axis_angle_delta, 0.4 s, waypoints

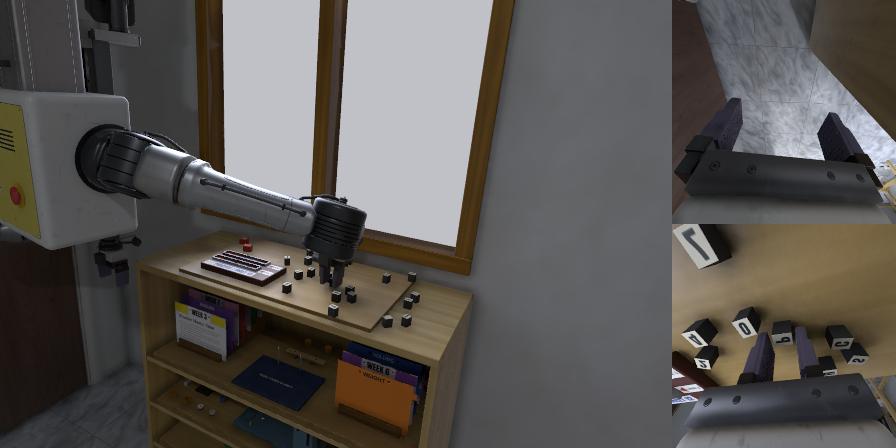R 495 -365 836, 0 0 -100, 7 -100 0, 29. L 278 352 694, 0 0 -100, 0 -100 0, 94. Base. Camera -394 -975 1326, 79 54 -29, 58 -81 6

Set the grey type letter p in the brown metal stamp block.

right position: 0.0 0.0 0.2; gripper: 0.0
left position: 0.0 0.0 0.0
base: 0.0 0.0 0.0
